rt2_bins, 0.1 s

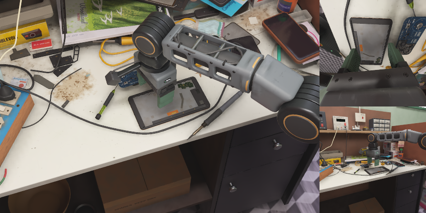R 119 648 67, 0 0 -100, 49 87 0, 70. Camera -476 336 978, 50 25 -83, 45 -89 0

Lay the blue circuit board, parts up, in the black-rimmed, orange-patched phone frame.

0 128 128 125 128 128 128 65
